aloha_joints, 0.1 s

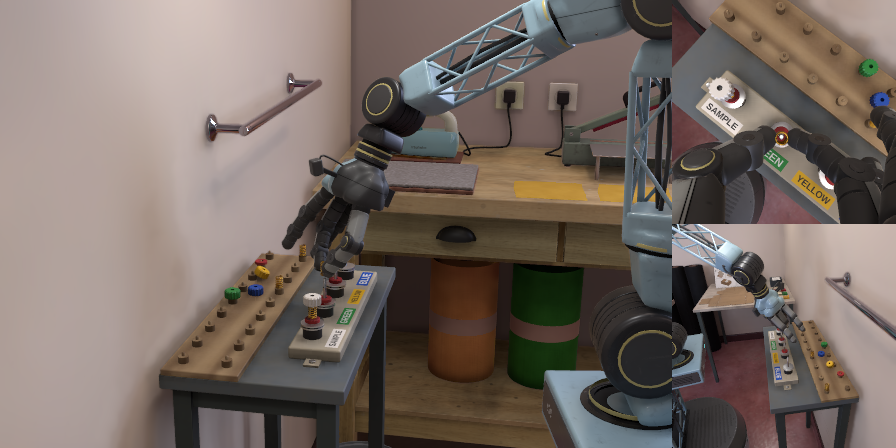R joints 5 -4 -26 123 27 49 18, 536 -177 107, 40 19 -90, 43 -90 0, 9, tips 0 -20 175, 30 95 176, 0 12 178, -30 98 175. Torso joints 273. Camera 495 1294 607, 2 -96 -28, -100 -2 0
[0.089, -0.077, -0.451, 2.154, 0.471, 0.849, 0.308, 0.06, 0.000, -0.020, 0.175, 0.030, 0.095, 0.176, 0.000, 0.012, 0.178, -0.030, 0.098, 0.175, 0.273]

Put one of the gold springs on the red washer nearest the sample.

[0.089, -0.071, -0.453, 2.160, 0.479, 0.840, 0.300, 0.00, 0.000, -0.015, 0.173, 0.030, 0.095, 0.176, 0.000, 0.005, 0.175, -0.030, 0.097, 0.176, 0.273]
